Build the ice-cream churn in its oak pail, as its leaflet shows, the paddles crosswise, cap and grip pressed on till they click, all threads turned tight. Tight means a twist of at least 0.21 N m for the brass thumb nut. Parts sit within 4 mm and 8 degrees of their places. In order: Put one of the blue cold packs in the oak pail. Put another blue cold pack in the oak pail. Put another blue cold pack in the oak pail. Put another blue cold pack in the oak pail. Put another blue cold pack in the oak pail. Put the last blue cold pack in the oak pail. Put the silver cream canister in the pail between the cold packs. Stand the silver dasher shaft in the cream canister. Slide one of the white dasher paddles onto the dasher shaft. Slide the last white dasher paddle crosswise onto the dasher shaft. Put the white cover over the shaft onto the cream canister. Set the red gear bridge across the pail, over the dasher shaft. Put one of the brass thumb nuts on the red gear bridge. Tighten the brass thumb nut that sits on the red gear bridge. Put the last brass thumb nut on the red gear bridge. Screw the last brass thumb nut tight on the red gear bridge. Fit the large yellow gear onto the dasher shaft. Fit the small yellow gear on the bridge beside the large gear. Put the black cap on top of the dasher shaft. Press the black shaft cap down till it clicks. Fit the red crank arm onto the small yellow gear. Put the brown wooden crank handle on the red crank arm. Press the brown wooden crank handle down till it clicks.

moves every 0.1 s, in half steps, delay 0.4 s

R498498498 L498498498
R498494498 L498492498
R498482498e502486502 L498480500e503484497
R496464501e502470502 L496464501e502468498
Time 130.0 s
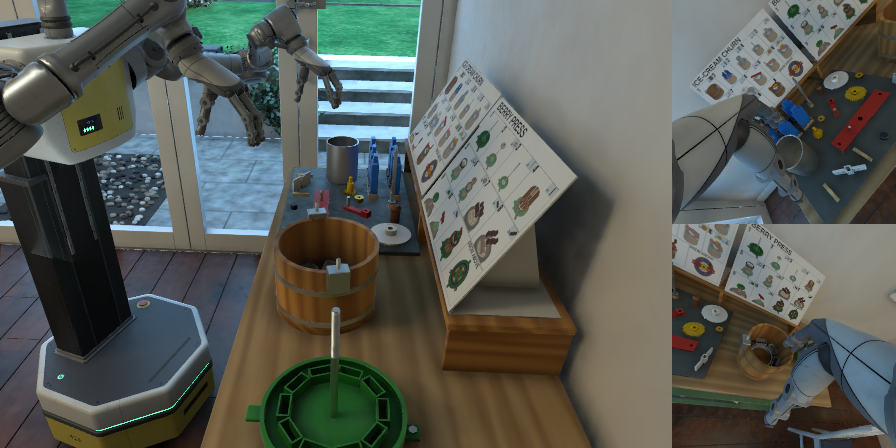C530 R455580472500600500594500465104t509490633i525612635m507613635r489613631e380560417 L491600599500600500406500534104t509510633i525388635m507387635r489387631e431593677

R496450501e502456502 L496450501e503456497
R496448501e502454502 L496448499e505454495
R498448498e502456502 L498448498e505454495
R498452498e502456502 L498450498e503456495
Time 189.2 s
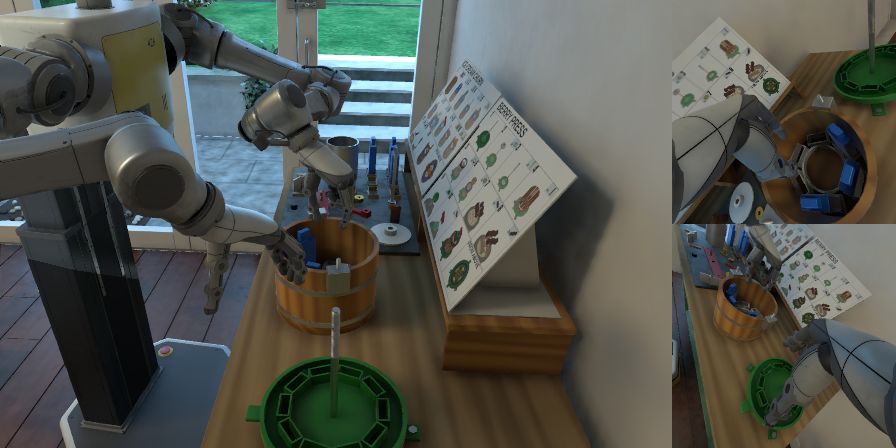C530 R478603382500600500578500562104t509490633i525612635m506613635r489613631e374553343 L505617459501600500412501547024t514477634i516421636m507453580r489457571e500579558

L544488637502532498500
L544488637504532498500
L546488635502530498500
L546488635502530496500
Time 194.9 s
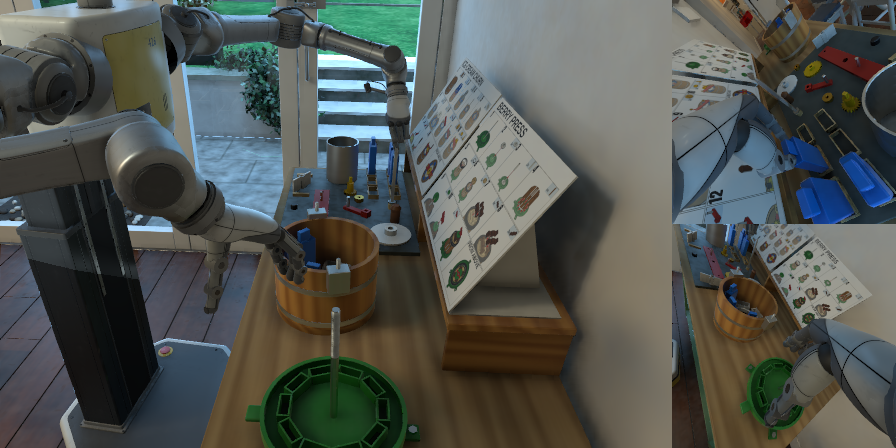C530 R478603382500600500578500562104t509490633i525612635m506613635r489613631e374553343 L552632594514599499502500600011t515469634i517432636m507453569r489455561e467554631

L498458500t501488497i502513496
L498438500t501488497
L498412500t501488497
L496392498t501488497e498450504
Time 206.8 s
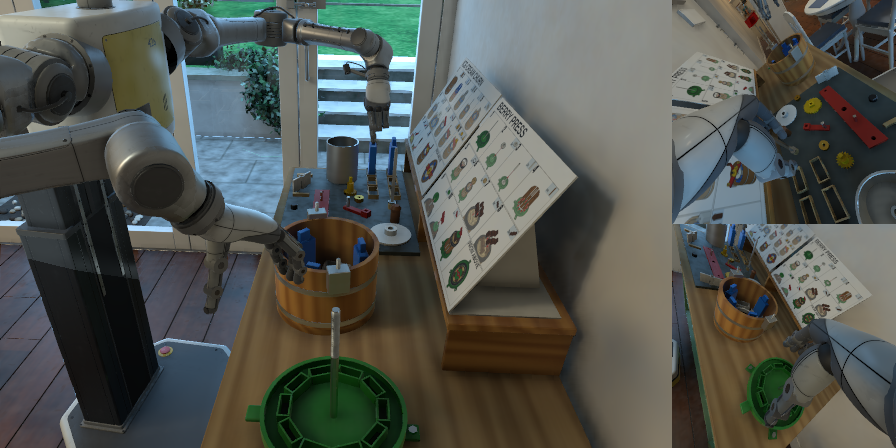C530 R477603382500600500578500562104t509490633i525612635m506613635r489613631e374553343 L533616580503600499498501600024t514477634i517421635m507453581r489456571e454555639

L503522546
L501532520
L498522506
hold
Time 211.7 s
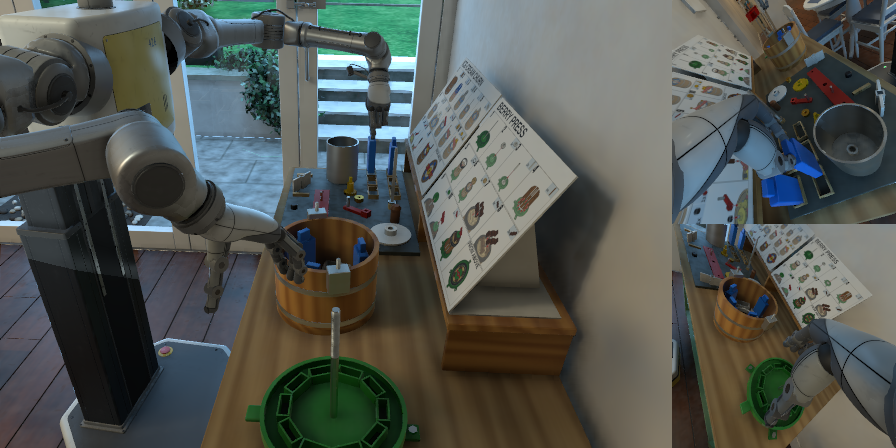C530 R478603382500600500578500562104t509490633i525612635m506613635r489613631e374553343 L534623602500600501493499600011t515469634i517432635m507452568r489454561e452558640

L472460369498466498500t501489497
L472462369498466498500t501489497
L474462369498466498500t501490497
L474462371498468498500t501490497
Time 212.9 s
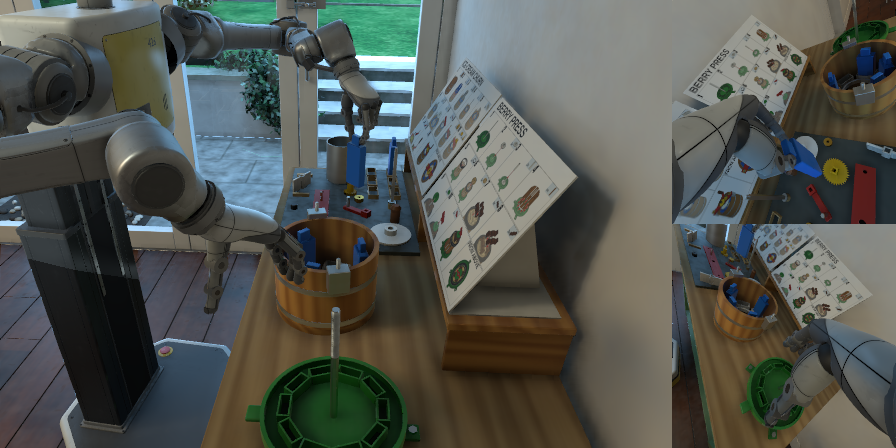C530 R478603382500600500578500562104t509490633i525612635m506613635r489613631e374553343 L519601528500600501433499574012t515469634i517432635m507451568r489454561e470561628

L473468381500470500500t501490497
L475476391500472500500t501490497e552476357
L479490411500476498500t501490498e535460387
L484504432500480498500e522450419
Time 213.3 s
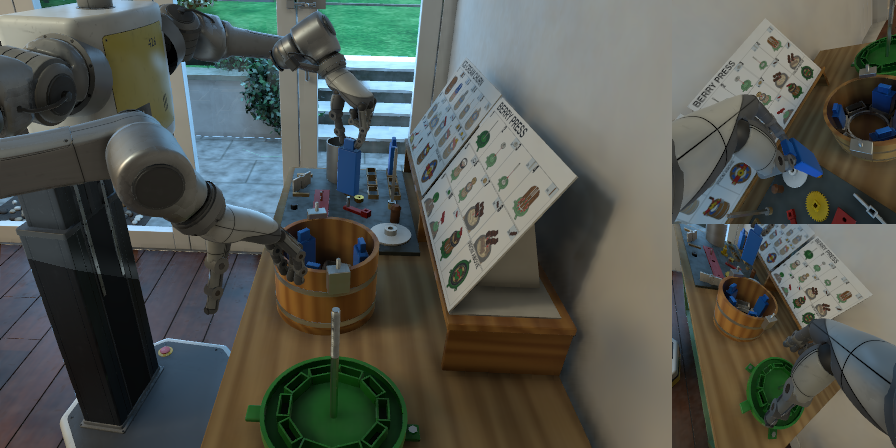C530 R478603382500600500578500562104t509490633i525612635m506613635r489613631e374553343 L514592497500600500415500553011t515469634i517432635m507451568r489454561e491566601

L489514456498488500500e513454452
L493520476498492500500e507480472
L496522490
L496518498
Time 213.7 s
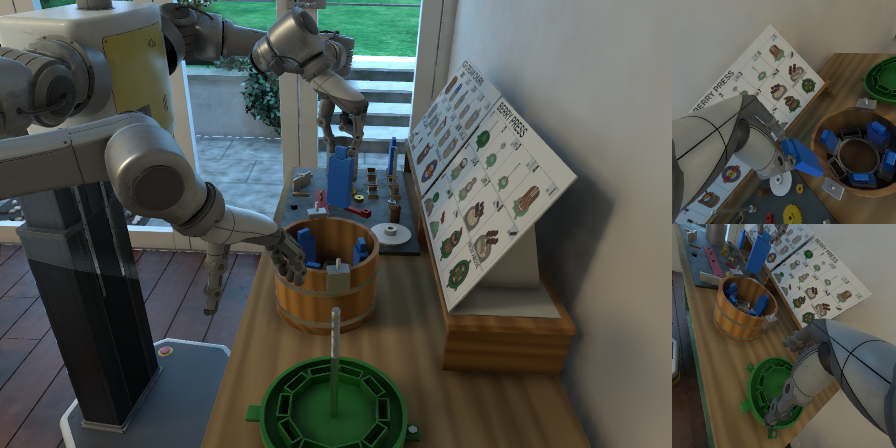C530 R478603382500600500578500562104t509490633i525612635m506613635r489613631e374553343 L509589475500600501407500536012t515469634i517432635m507451568r489454561e503562572

hold
L498502504
hold
hold
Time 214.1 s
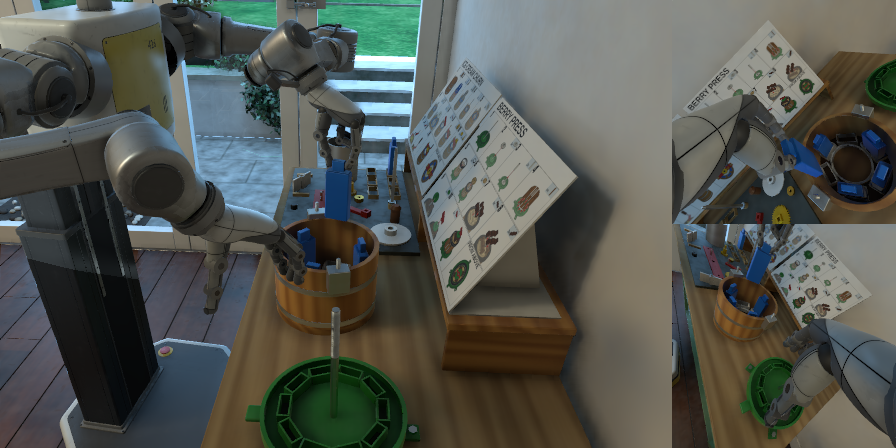C530 R478603382500600500578500562104t509490633i525612635m506613635r489613631e374553343 L508594470500600500405500530012t515469634i517432635m507451568r489454561e504557564

hold
hold
L498496504
L498496506
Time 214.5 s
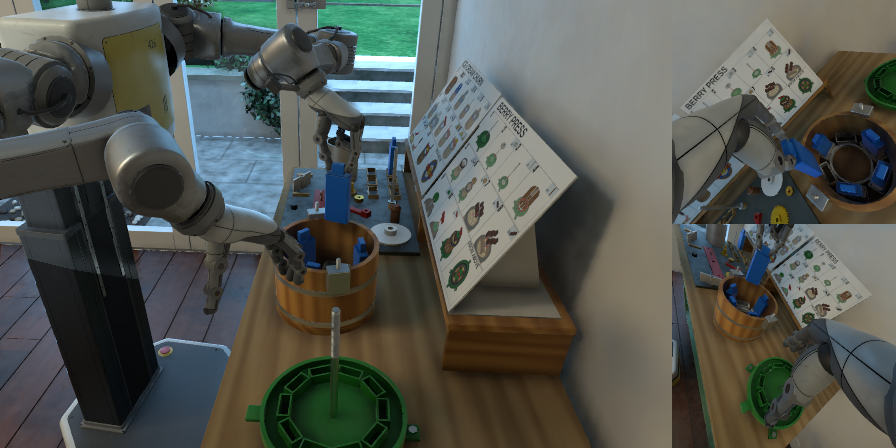C530 R477603382500600500578500562104t509490633i525612635m506613635r489613631e374553343 L508595470500600500405500531012t515469634i517432635m507451568r489454561e504558564

hold
hold
hold
L498504502
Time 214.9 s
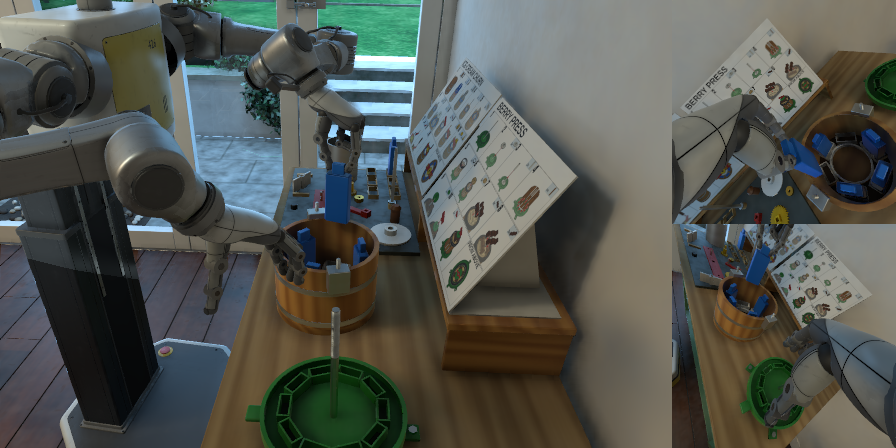C530 R478603382500600500578500562104t509490633i525612635m506613635r489613631e374553343 L508595470500600500405500531012t515469634i517432635m507451568r489454561e504558564

L498512502500498500500
L498524504
L500536504500498500500
L500550502500498500500
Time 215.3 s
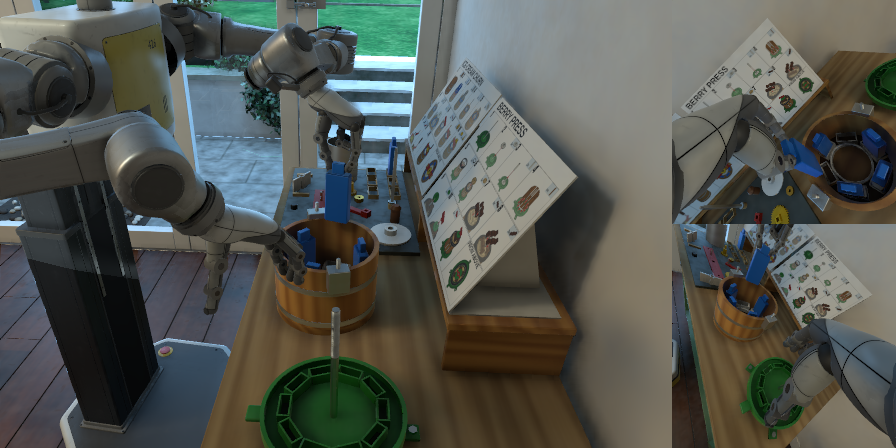C530 R478603382500600500578500562104t509490633i525612635m506613635r489613631e374553343 L508595470500600500405500531012t515469634i517432635m507451568r489454561e504558565

L498564502
L498570502e490542504
L498570504e490538506
L498564504
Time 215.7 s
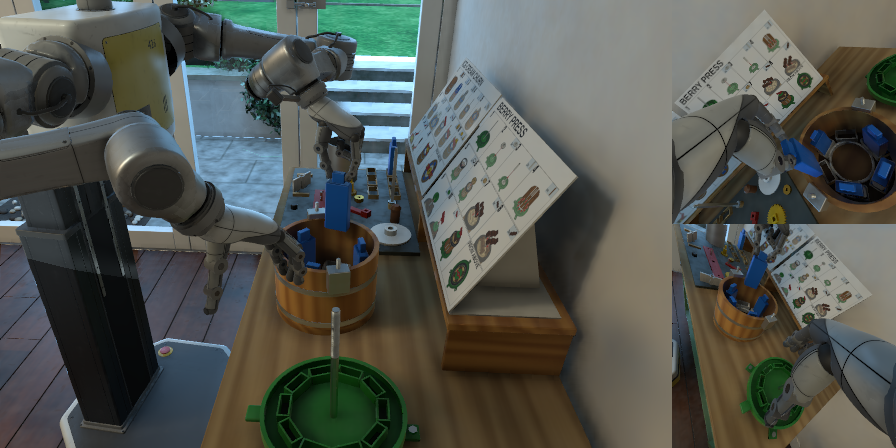C530 R477603382500600500578500562104t509490633i525612635m506613635r489613631e374553343 L509601470500600500404500529012t515469634i517432635m507451568r489454561e504561565

L498558504
L498546502
L498536502
L496530502
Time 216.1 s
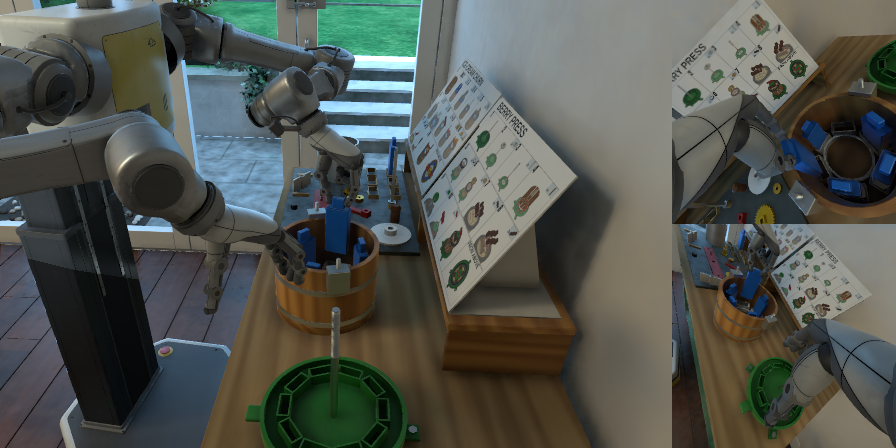C530 R477603382500600500578500562104t509490633i525612635m506613635r489613631e374553343 L509616470500600501404499529012t515469634i517432635m507451568r489454561e502570565

L498524502
L498520502
L498518502
L498512502e498504498
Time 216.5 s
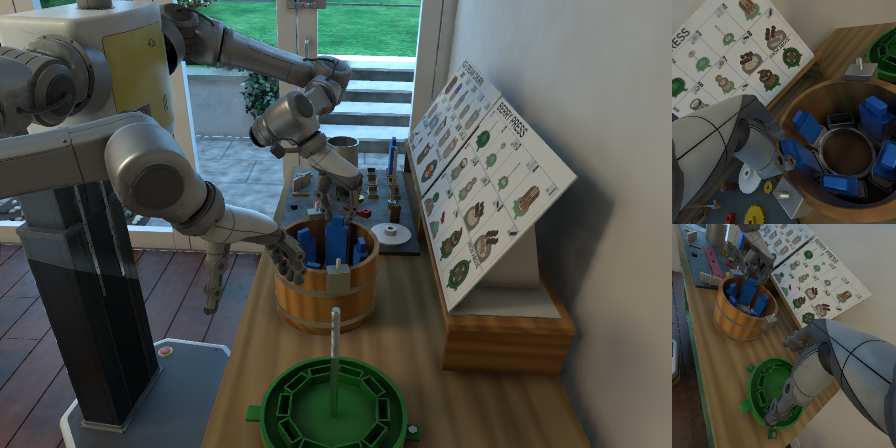C530 R478603382500600500578500562104t509490633i525612635m506613635r489613631e374553343 L509626470500600501404499529012t515469634i517432635m507451568r489454561e500577566

L498508504
hold
hold
hold
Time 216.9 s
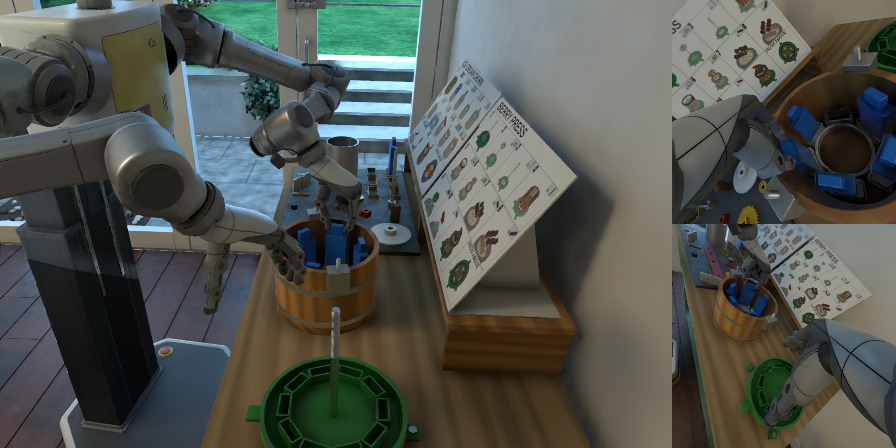C530 R477603382500600500578500562104t509490633i525612635m506613635r489613631e374553343 L509630470500600501404500529012t515469634i517432635m507451568r489454561e499580566

hold
Le488532498
L498498500e474566497
Le464582493
L498498502e458582489
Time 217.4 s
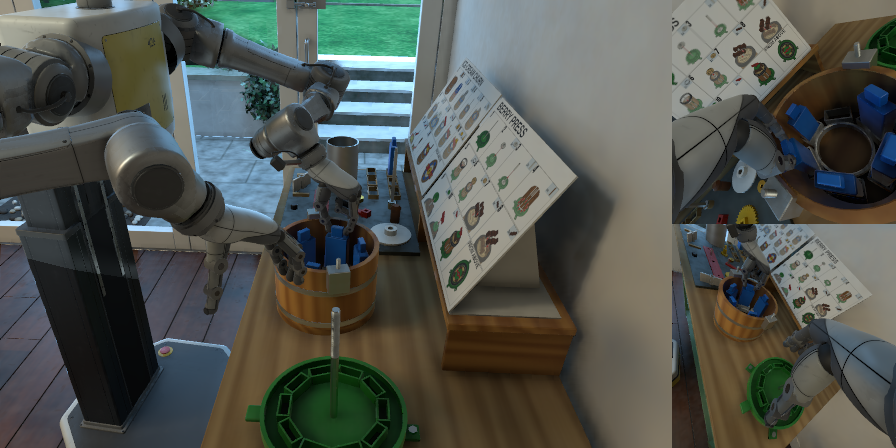C530 R477603382500600500578500562104t509490633i525612635m506613635r489613631e374553343 L508631470500600501404500529012t515469634i517432635m507451568r489454561e498580566

Le462570489
hold
hold
hold
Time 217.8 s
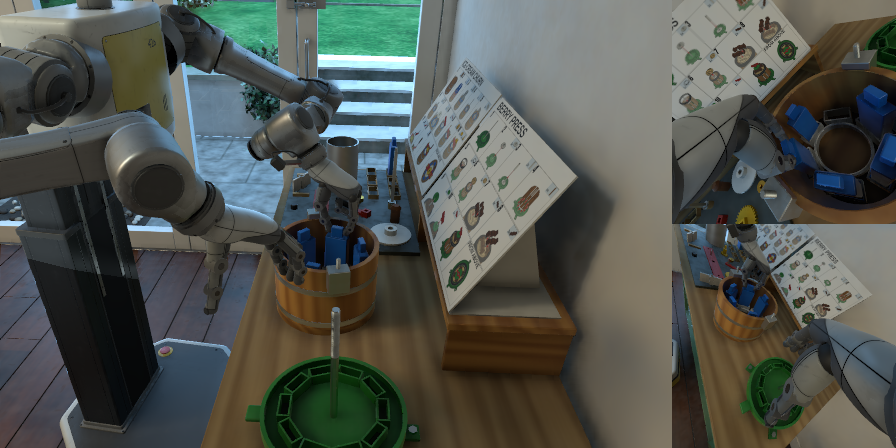C530 R478603382500600500578500562104t509490633i525612635m506613635r489613631e374553343 L509631470499600500404499529012t515469634i517432635m507451568r489454561e494591566

hold
Lt501493499i500506499
Lt500499500i500501500
Lt500501500i500499500
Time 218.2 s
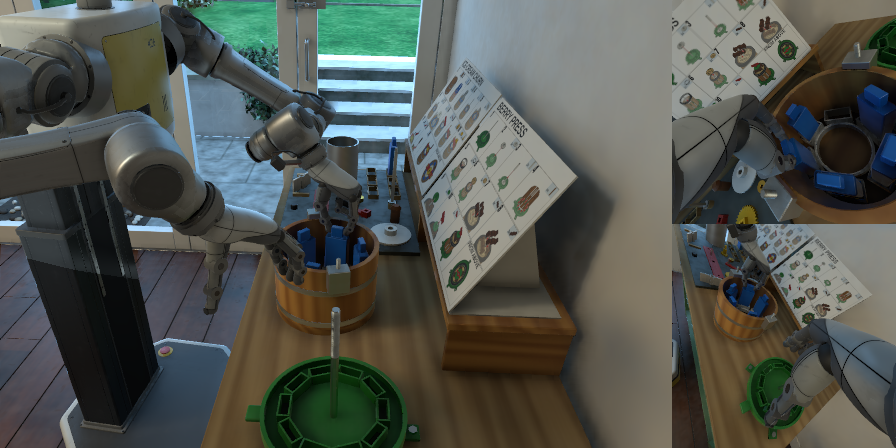C530 R477603382500600500578500562104t509490633i525612635m506613635r489613631e374553343 L509631470500600501404500529012t515469634i517432635m507451568r489454561e489600565

hold
Lt500501500i500499500
Lt500501500i500499500
Lt499504500i500496500
Lt499505500i500494500m500501505r500502504
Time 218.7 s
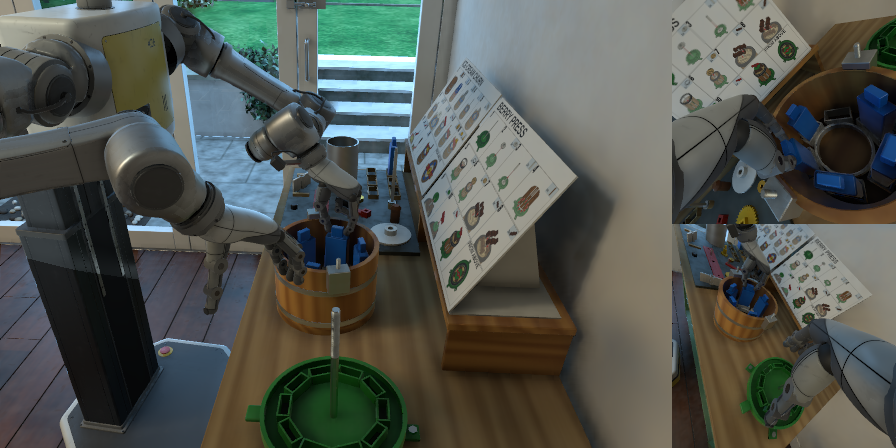C530 R477603382500600500578500562104t509490633i525612635m506613635r489613631e374553343 L509631470500600501404500529014t515471634i517431635m507452568r489454561e489600565

Lm500502508r500502507
Lt500502500i500496500m500501509r500503507
Li499498500m500500507r500501506
Lr500500504
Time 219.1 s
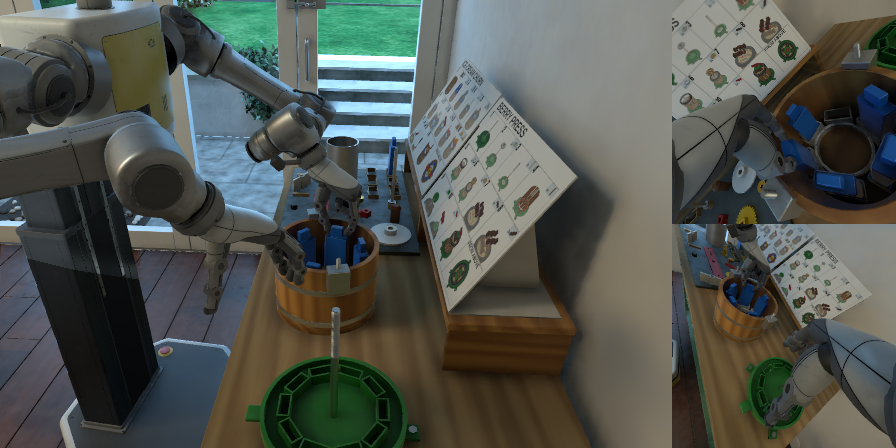C530 R477603382500600500578500562104t509490633i525612635m506613635r489613631e374553343 L509631470500600501404500529018t515474634i517428635m507452568r489454561e489600565

hold
Lm500500502
Lr500500501
hold
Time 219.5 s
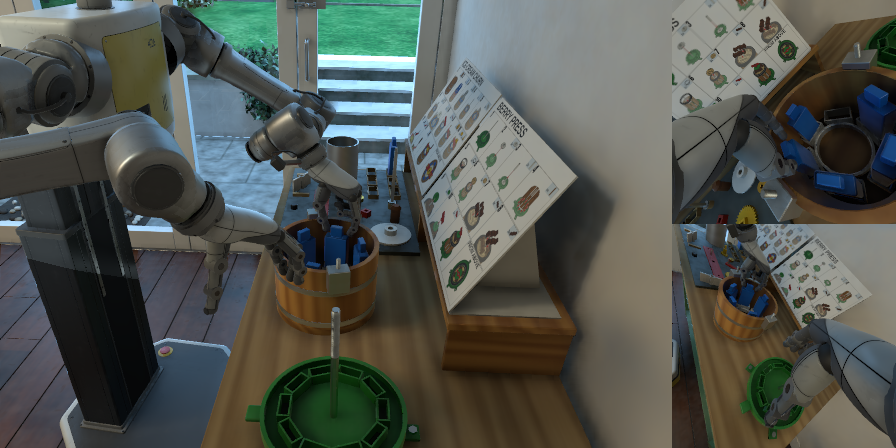C530 R477603382500600500578500562104t509490633i525612635m506613635r489613631e374553343 L509631470500600501404500529022t514476634i516423635m507453578r489457569e489600565

L498488502
L498466502
L498448502i500499500
L500446504
L502458510
L507470526500506500500
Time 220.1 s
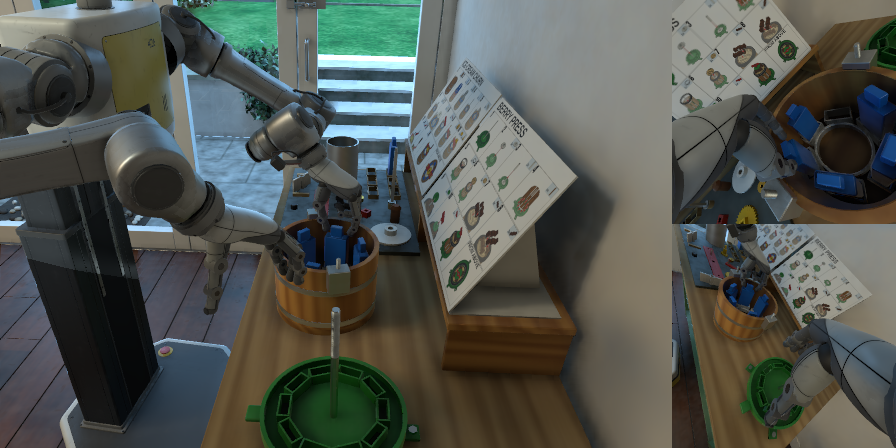C530 R477603382500600500578500562104t509490633i525612635m506613635r489613631e374553343 L509631470500600501404500529022t514476634i516423635m507453580r489457571e489599565

L513480550502512500500
L522486581502520498500
L529492607502526498500e482468630
L534492623502532498500
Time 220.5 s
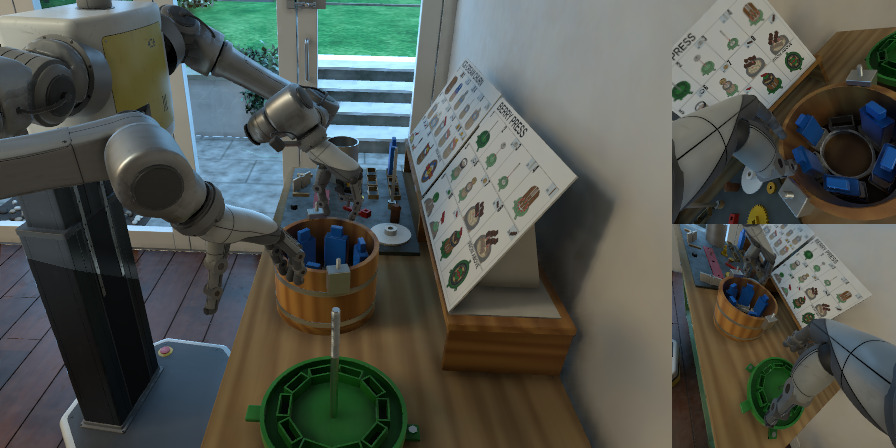C530 R477603382500600500578500562104t509490633i525612635m506613635r489613631e374553343 L509621471500600500404500529023t514476634i516422635m507453580r489457571e492596564

L536492631502534500500
L538492633502534500500
L538492633504534498500
L538492633504536498500
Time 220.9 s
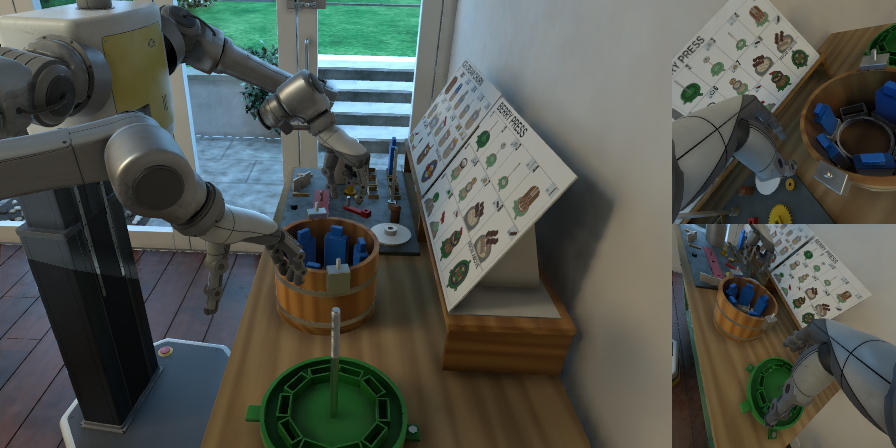C530 R478603382500600500578500562104t509490633i525612635m506613635r489613631e374553343 L513618486501600502409500542023t514476634i516422635m507453580r489457571e490591582

L538492633502536498500e429414606
L538492633500534498500e429410590
L538490633502534496500
L538492633502534496500
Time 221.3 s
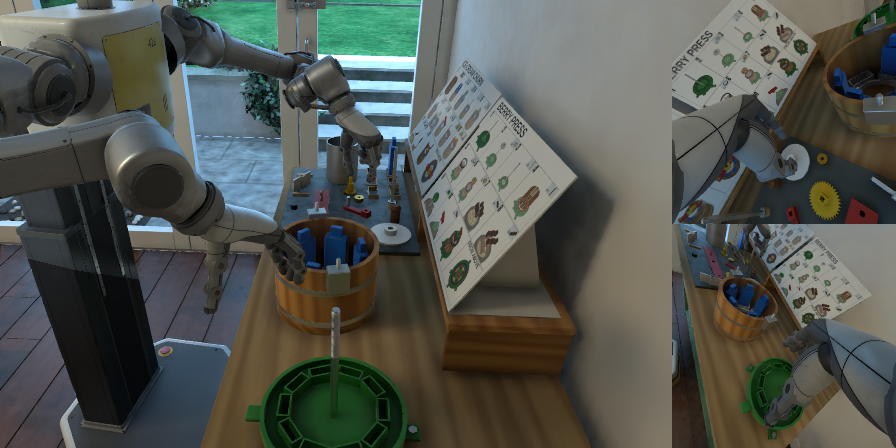C530 R477603382500600500578500562104t509490633i525612635m506613635r489613631e374553343 L522617513503600504422500563023t514476634i516422635m507453580r489457571e479580613

L538492633502534496500
L538492633502534498500
L538492633502536498500
L538492631502536498500
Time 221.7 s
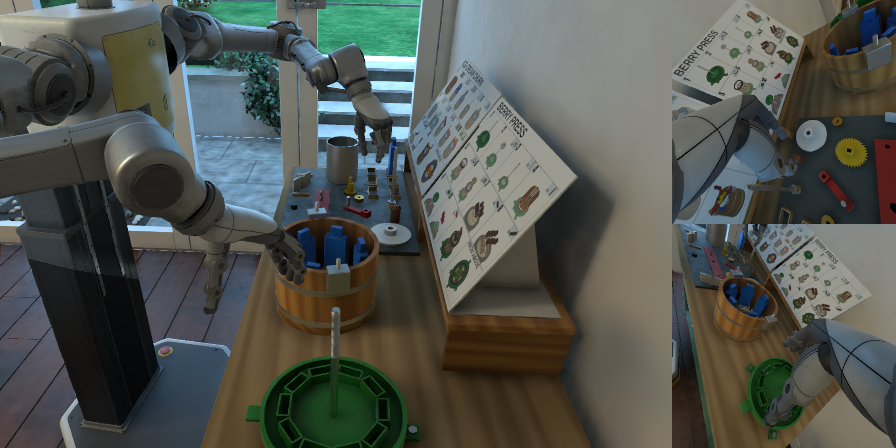C530 R477603382500600500578500562104t509490633i525612635m506613635r489613631e374553343 L530615541505600504441500581023t514476634i516422635m507453580r489457571e464561633

L536492631502536496500
L536492629502536496500
L534494627502536498500
L533494617502532498500
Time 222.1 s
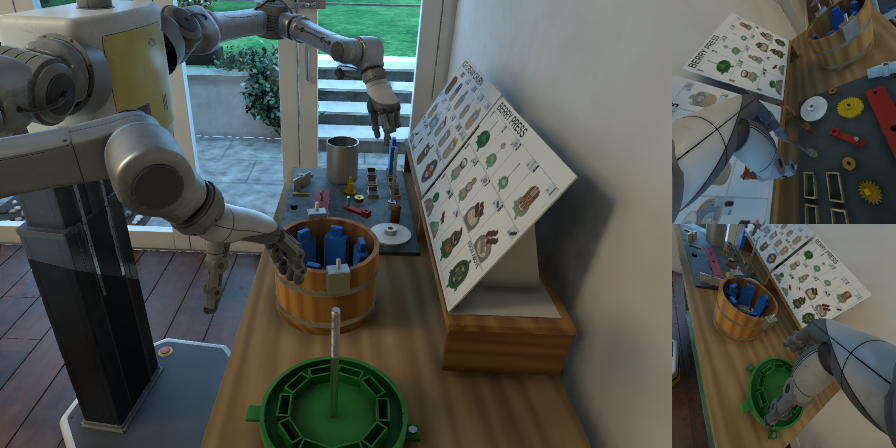C530 R477603382500600500578500562104t509490633i525612635m506613635r489613631e374553343 L539614568509600504462500593023t514476634i516422635m507453580r489457571e455549639

L527504597502528498500
L518522569502520500500
L509538542502514502500
L503546518e523520481
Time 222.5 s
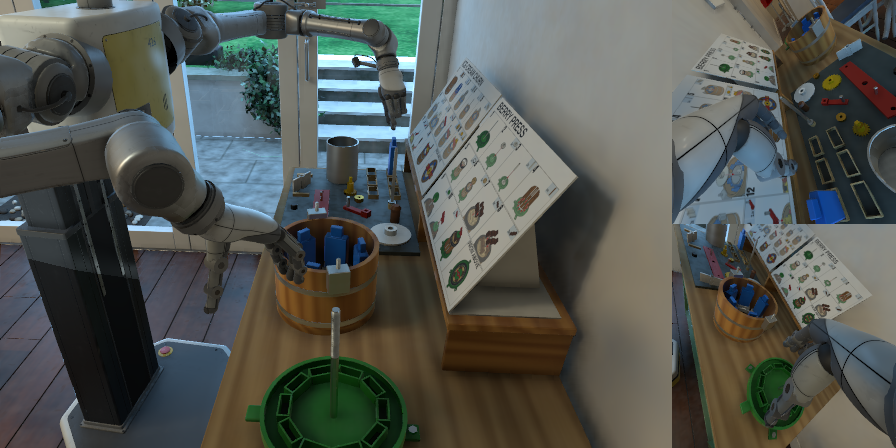C530 R477603382500600500578500562104t509490633i525612635m506613635r489613631e374553343 L547612596513599501487501599023t514477634i516422635m507453580r489457571e456551638

L498542502504502500500e512516490
L496524498
hold
hold
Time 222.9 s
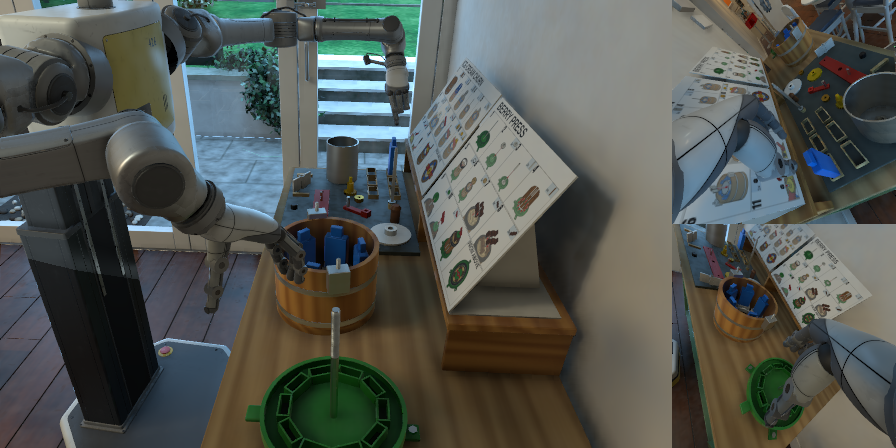C530 R478603382500600500578500562104t509490633i525612635m506613635r489613631e374553343 L552616612514599498502502600023t514477634i516422635m507453580r489457571e463556634

L498498498
hold
hold
L498498496
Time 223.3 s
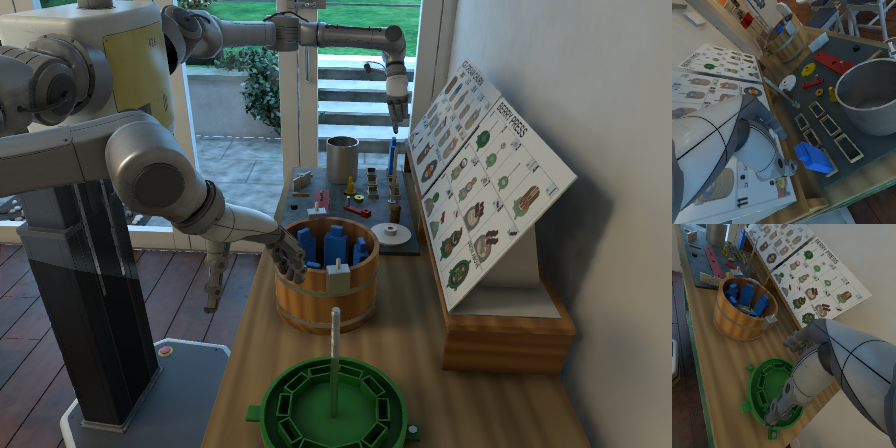C530 R477603382500600500578500562104t509490633i525612635m506613635r489613631e374553343 L552622613514599500503500600023t514476634i516422635m507453580r489457571e464558633

hold
hold
hold
L498516498
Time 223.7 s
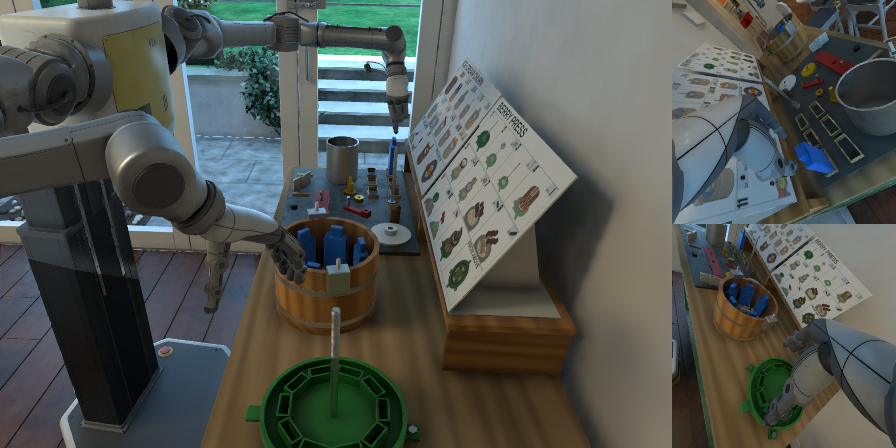C530 R478603382500600500578500562104t509490633i525612635m506613635r489613631e374553343 L552622612514599500503500600023t514477634i516422635m507453580r489457571e464558633

L498536498500502500500
L498540500
L498532500
L496526500
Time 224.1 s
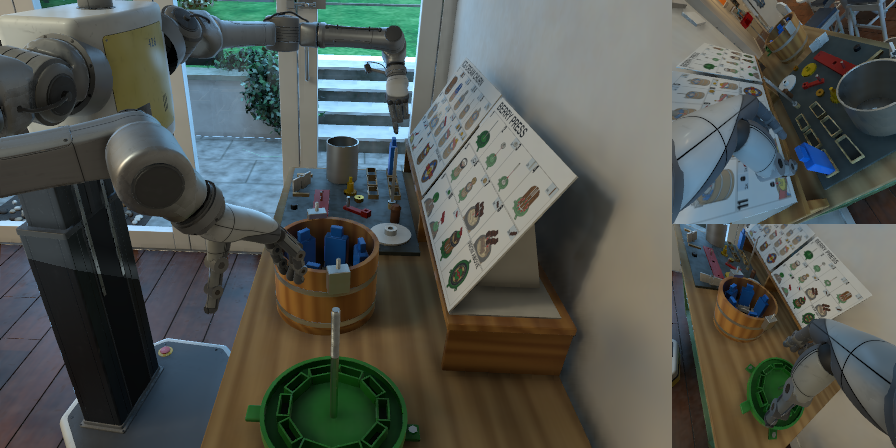C530 R478603382500600500578500562104t509490633i525612635m506613635r489613631e374553343 L552622612514599500503500600023t514477634i516422635m507453580r489457571e464558633

L496520500
L496510500
hold
hold
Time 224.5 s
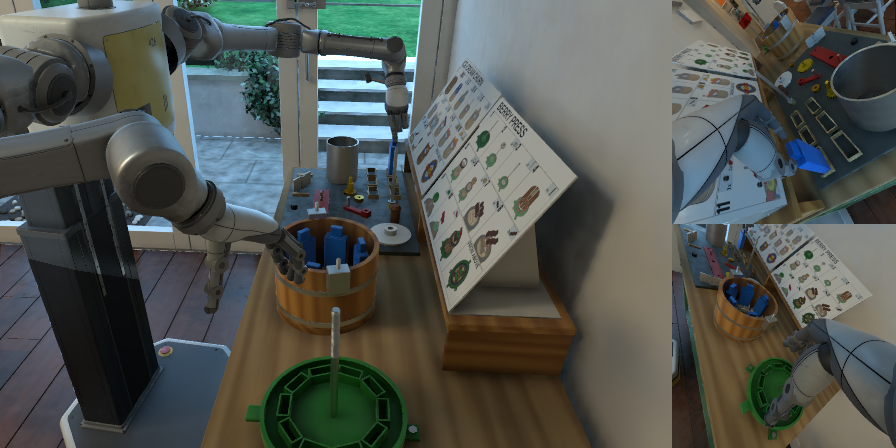C530 R478603382500600500578500562104t509490633i525612635m506613635r489613631e374553343 L552630612514599500503500600023t514476634i516422635m507453580r489457571e465562631

Lt500498500i500502500
Lt501495500i500505500
Li500505500
Lt501496500i500506500
Lt501496500i500506500
Li500506500
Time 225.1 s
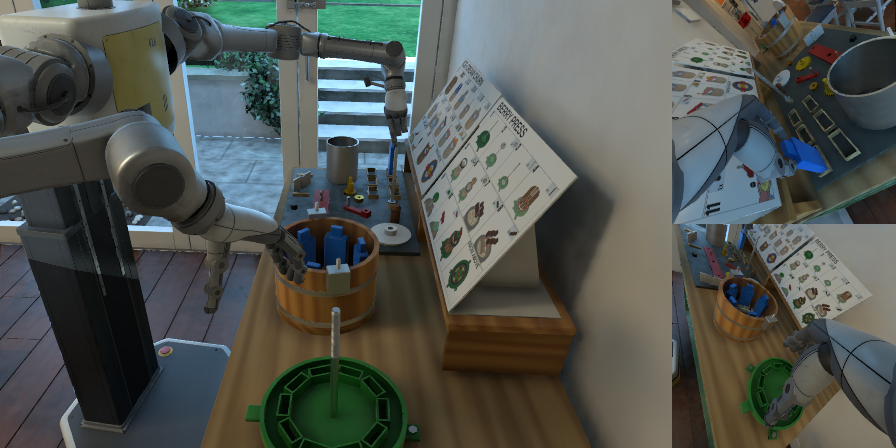C530 R478603382500600500578500562104t509490633i525612635m506613635r489613631e374553343 L552632612514599500503500600023t514476634i516422635m507453580r489457571e465564631

Lt500496500i500506500
Lt500499499i500503499
Lt500494498i501506498m500500499r500500499
Lt501489497i502509497m500500496r500500497
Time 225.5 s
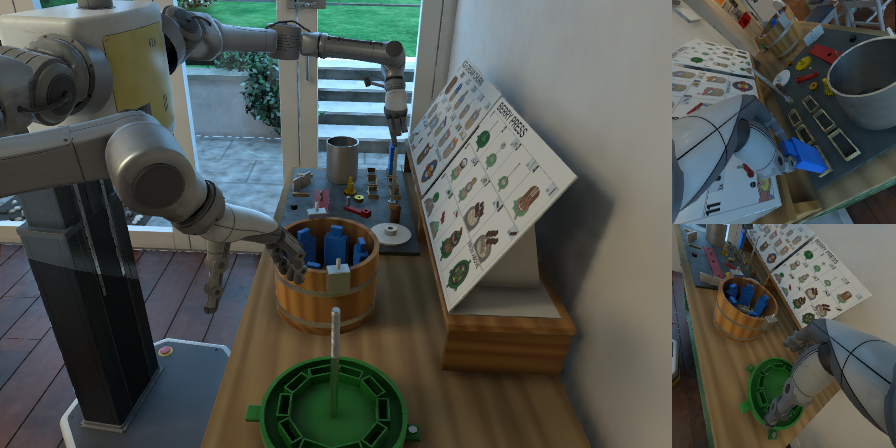C530 R478603382500600500578500562104t509490633i525612635m506613635r489613631e374553343 L552632612514599500503500600014t515471634i516429636m507453580r489457571e465564631

Lt501488497i502510497
Lt501488497m500500496r500500497
Lt501489497i501510497m500500497r500500497
Lt501489498m500500497r500500497
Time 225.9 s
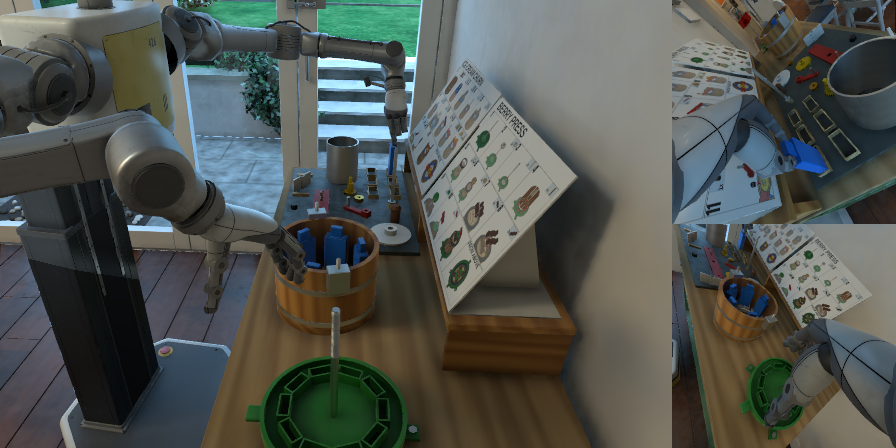C530 R478603382500600500578500562104t509490633i525612635m506613635r489613631e374553343 L552632612514599500503500600012t515471634i516432635m507453580r489457571e465564631

Lt501489498m500500497r500500497
hold
Lt501489497m500500497r500499497
L498490500
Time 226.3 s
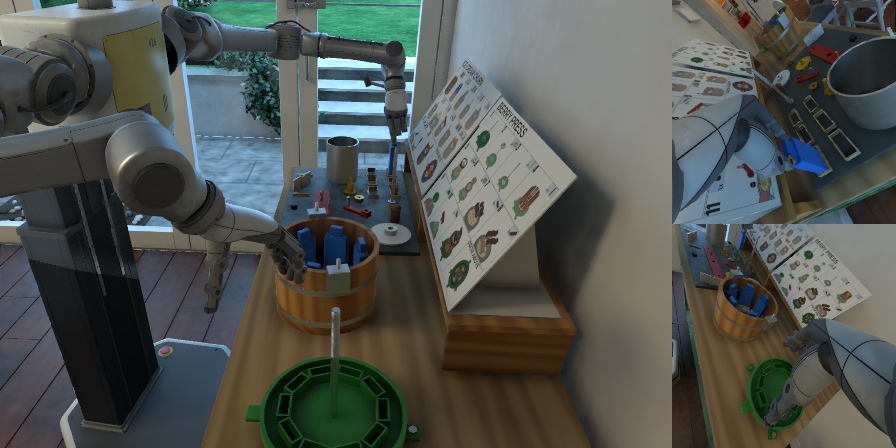C530 R478603382500600500578500562104t509490633i525612635m506613635r489613631e374553343 L552632612514599500503500600011t515469634i517432635m507453575r489456567e465564631

L498478500t501489497m500500497r500499497
L498458500
L498438498t501489497m500499497r500499498
L498412498e502454506
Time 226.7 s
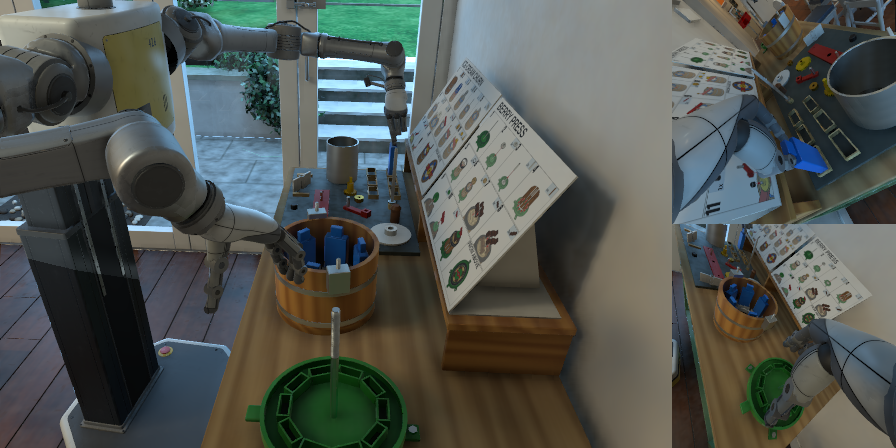C530 R478603382500600500578500562104t509490633i525612635m506613635r489613631e374553343 L552632612514599500503500600011t515469634i517432635m507453572r489456564e465564631

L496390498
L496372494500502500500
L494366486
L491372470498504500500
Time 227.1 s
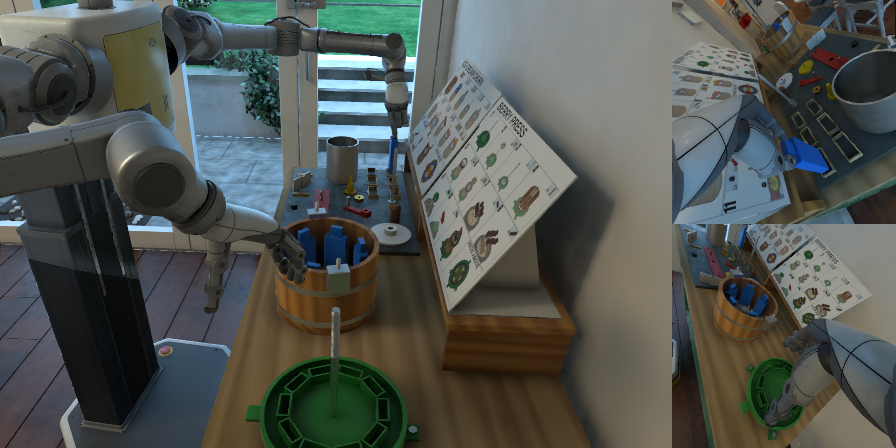C530 R478603382500600500578500562104t509490633i525612635m506613635r489613631e374553343 L552625612514599500503500600011t515469634i517432635m507452569r489455561e464561632

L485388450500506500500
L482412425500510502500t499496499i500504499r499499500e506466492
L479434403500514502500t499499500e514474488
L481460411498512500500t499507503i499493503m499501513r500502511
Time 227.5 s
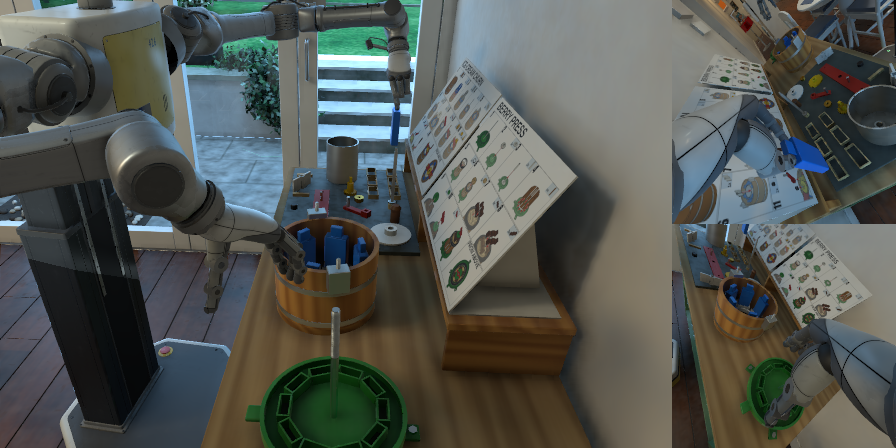C530 R477603382500600500578500562104t509490633i525612635m506613635r489613631e374553343 L552603611514599500504500600011t515469634i517432635m507452568r489454560e463549634

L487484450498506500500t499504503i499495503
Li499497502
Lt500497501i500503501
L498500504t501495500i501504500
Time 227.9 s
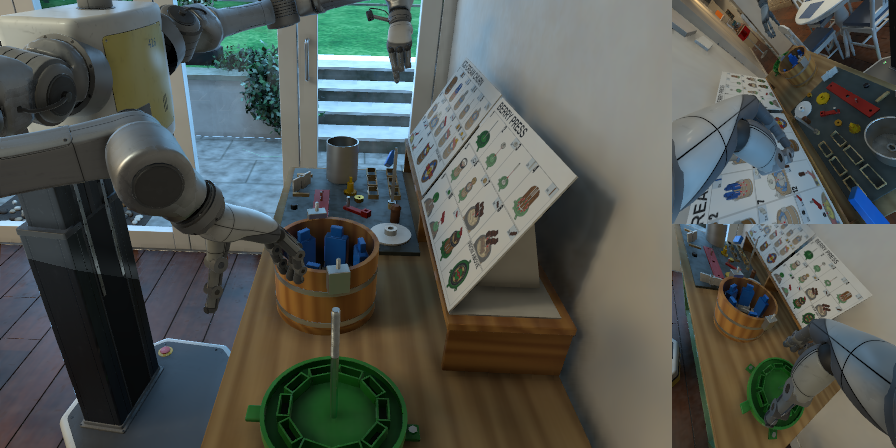C530 R477603382500600500578500562104t509490633i525612635m506613635r489613631e374553343 L549582599514599499510499600000t517459631i518442632m507452568r489454560e463541633

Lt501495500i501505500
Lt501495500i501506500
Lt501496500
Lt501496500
